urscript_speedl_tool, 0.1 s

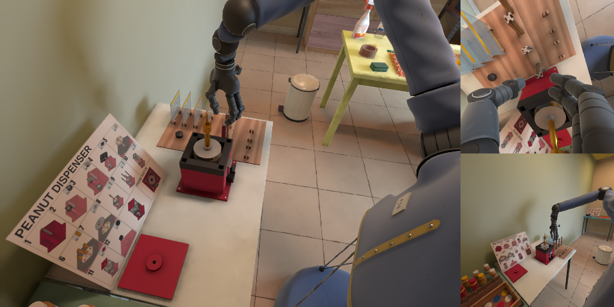R 5 586 726, 1 100 0, 75 -1 -66, 46, tips 0 -35 177, 15 34 178, -15 34 178. Base. Camera 788, 4 74 67, 100 -5 0

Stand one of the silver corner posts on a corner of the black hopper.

speedl(in_tool([0.005, -0.001, 0.062, 0.02, 0.01, -0.24]), a=5)
rq_move(178)
set_thumb([0.000, 0.000, 0.000])
set_index([0.000, 0.000, 0.000])
set_middle([0.000, 0.000, 0.000])
set_base([0.000, 0.000, 0.00])
